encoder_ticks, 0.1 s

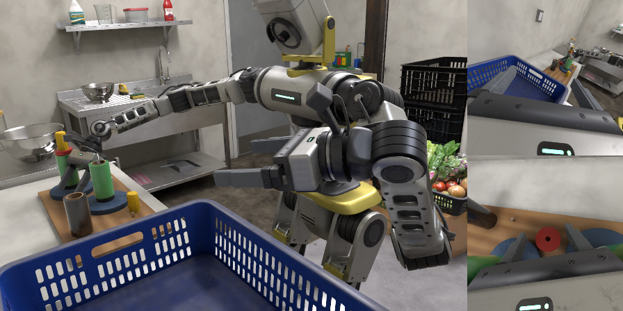R joints 68 62 -80 58 -59 40 -50, 606 -455 72, 64 31 -70, 43 -90 0, 76. L joints 25 40 28 106 -75 89 -32, 439 308 334, 51 -84 -16, -85 -53 5, 110. Torso joints 439. Base. Camera 709 745 522, -48 -82 -33, -85 52 -6
2819,2758,1137,2707,1380,2506,1476,76,2329,2501,2362,3250,1200,3061,1682,110,439,0,0,2048

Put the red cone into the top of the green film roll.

2818,2764,1138,2713,1381,2505,1479,76,2329,2501,2362,3250,1200,3060,1682,110,439,0,0,2048
